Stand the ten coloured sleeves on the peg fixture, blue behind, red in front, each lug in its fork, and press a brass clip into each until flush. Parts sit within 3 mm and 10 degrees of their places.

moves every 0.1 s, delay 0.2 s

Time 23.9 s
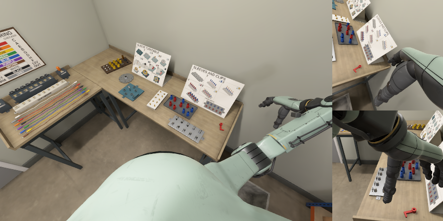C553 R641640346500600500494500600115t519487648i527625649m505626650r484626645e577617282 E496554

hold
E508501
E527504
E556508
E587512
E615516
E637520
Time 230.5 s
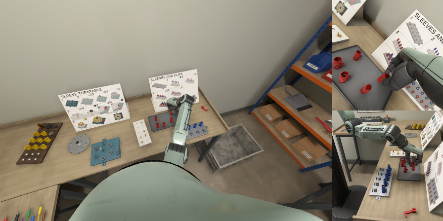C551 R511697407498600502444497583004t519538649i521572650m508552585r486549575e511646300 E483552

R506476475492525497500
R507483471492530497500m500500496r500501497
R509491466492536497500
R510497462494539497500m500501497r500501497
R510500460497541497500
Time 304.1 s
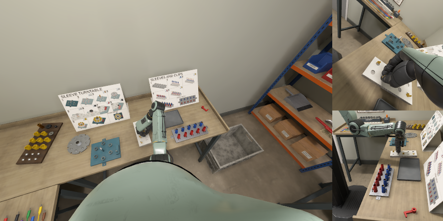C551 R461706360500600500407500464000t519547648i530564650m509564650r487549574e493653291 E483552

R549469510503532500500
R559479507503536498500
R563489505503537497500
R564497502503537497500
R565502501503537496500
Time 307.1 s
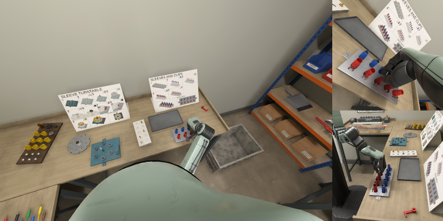C551 R547699363511599509474494596000t520547649i531564650m508564650r487550574e507663260 E483552

R502500500498500505500
R502500500499500503500
hold
hold
hold
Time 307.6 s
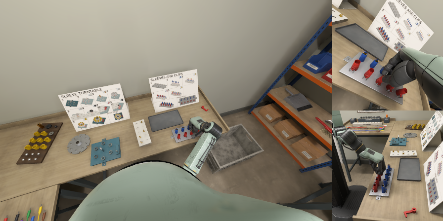C551 R549700364498600505474494596000t520546649i531564650m508564650r487550574e512661265 E483552

hold
R500501500
hold
hold
hold
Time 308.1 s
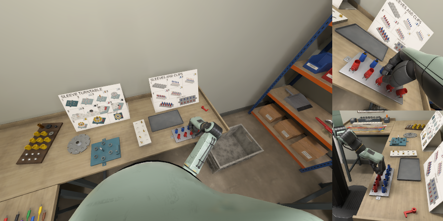C551 R549700364498600506474494596000t520546649i531564650m508564650r487550574e512661265 E483552

Rt500501500i500501500m500501500
Rt500501500
Rt500500499
Rt500499500i500501500m500501500
hold
Ri500501500
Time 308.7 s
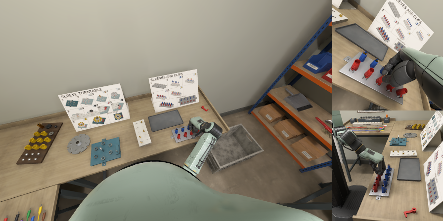C551 R549700364498600505474494596000t520547649i531565650m509565650r487550574e512661265 E483552

Rt500501500i500501500m500501500
hold
Ri500501500
Rm500501500
Ri500501500
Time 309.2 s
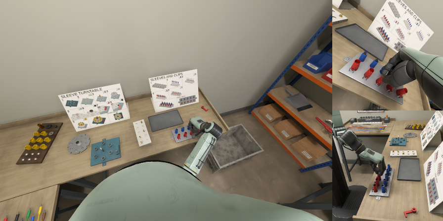C551 R549700364498600505474494596001t520547649i531567650m509567650r487550574e512661265 E483552

Rm500501500
Ri500501500m500501500
hold
Ri500501500m500501500
hold
R500499499i500501500m500501500
R500498499
R500497500i500501500m500501500
R500494501501500500500
R499491502502500500500i500501500m500501500
R499493504503500501500
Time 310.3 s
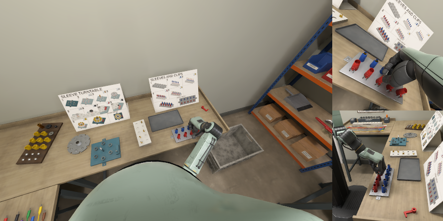C551 R549699363498600506474494596003t520547649i531569650m509569650r487550574e512661265 E483552

R498498506505500501500i500501500m500501500
R498502505505500501500
R499505503i500501500m500501500
R499506501501500500500
R500506501501500500500i500501500m500501500
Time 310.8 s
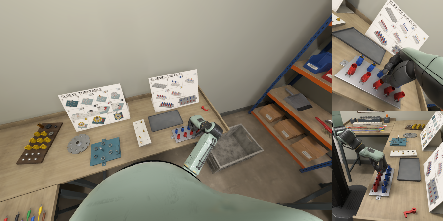C551 R548697366497599512474487596005t520547649i531570650m509570650r487550574e512662264 E483552

R500505500
R500503500i500501500m500501500
hold
R500501500i500501500m500501500
hold
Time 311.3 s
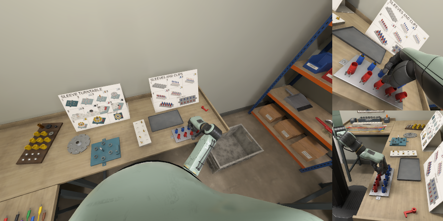C551 R548700366496599513474486596006t520547649i531571650m509572650r487550574e511662264 E483552

Ri500501500m500501500
hold
Ri500501500m500501500
R499500500i500501500
R497493500500501500500i500501500m500501500
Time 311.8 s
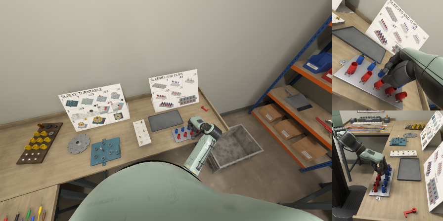C551 R548700367497599513474486596007t520547649i531573650m509573650r487550574e511662264 E483552

R493486500499502500500i500502500
R479486499497507499500m500501500
R465491497496513499500i500502500
R457497494498515500500m500501500
R458500493500514500500
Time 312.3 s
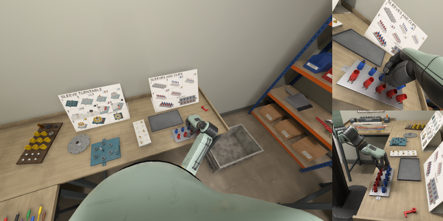C551 R541695366498599510482489598009t520547649i531575650m509574650r487550574e508662262 E483552

R468501494501511500500i499500500m500501500
R479501496501507500500m500501500
R489502498
R497501500500501501500
hold
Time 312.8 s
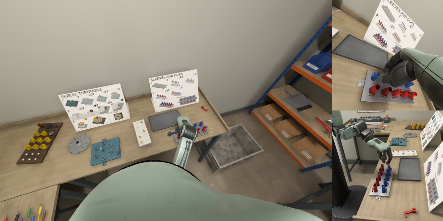C551 R524695363501599510503490599010t520547649i530576650m509576650r487550574e499665250 E483552

R500500500500500500500
hold
Rt500498500r500500501
Rt500494500i500501500r500499503
Rt500493500i501503500m500502500r500499504
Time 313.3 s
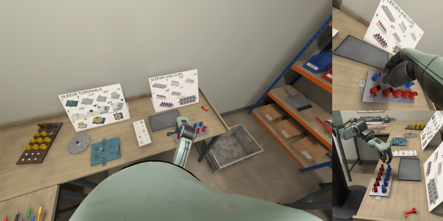C551 R524695363501599510503490599010t520547649i530576650m509576650r487550574e498665250 E483552

Rt500491500i501506500m500505500r500499504
Rt500490500i501509500m500508500
Rt500489500i500510500m499510500
Rt500489500i500511500m499511500
Rt500489500i500511500m500511500
